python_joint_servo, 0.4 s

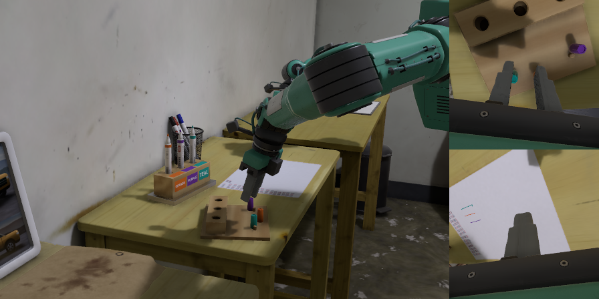R joints 74 35 -88 83 -83 63 -137, 657 -113 103, 0 43 -90, 0 -90 -43, 0. L joints 54 88 -82 130 54 -60 -123, 418 418 88, 30 2 -95, 7 -100 0, 26. Torso joints 714. Camera -248 1451 550, 56 -78 -28, -81 -59 2
right.servo_j([1.300, 0.614, -1.531, 1.448, -1.455, 1.107, -2.396])
right.gripper.move(0.000)
left.servo_j([0.950, 1.532, -1.439, 2.277, 0.948, -1.039, -2.146])
left.gripper.move(0.026)
torso.move(0.714)

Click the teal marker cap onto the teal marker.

left.servo_j([0.933, 1.553, -1.446, 2.268, 1.022, -1.052, -2.203])
